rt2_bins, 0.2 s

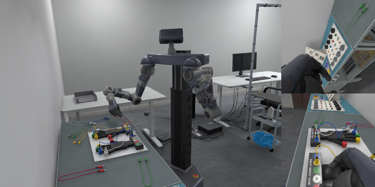R 399 -233 884, -31 38 -87, 78 62 0, 11, tips 16 29 124, 15 65 125, 7 43 74, -10 40 66, -21 39 60. L 320 446 1076, 20 61 -76, -95 31 0, 11, tips 15 -28 125, 15 -65 125, 7 -43 74, -10 -41 66, -21 -40 59. Base. Camera 1393 934 1451, -70 -67 -25, -68 73 -4

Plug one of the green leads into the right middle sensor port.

0 128 128 128 128 128 128 228 128 128 128 128 128 128 128 128 128 128 128 128 128 128 128 128 128 128 128 128 128 224 128 128 128 128 128 128 128 128 128 128 128 128 128 128 128 127 136 109
